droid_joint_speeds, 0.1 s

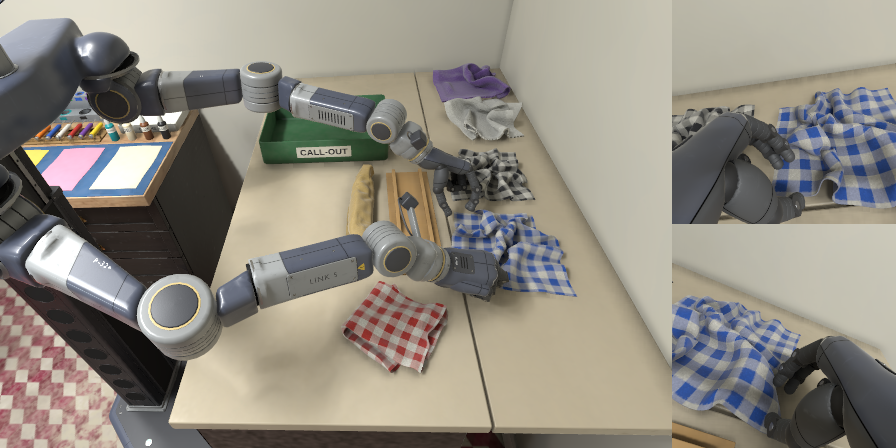R joints 15 78 -80 37 60 -34 40, 797 -118 19, 27 27 -92, 96 -10 25, 28, tips 16 27 124, 24 69 126, 6 69 126, -10 40 66, -22 39 59. L joints 8 84 -89 30 79 -36 48, 796 62 40, 18 -45 -87, -97 -24 -8, 32, tips 15 -23 125, 24 -70 125, 6 -70 125, -10 -40 66, -21 -39 60. Torso joints 563. Base. Camera 602 -599 641, -8 71 -70, 100 4 -7

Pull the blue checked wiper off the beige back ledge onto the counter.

[0.07, 0.00, 0.06, 0.05, 0.19, -0.10, -0.24, 0.56, -0.002, 0.002, -0.009, 0.000, 0.000, 0.000, 0.000, 0.000, 0.000, 0.000, 0.000, 0.000, 0.000, 0.000, 0.000, 0.00, 0.00, 0.00, 0.00, 0.00, 0.00, 0.00, 0.66, 0.000, 0.000, 0.000, 0.000, 0.000, 0.000, 0.000, 0.000, 0.000, 0.000, 0.000, 0.000, 0.000, 0.000, 0.000, 0.000, 0.000, 0.000, 0.00]
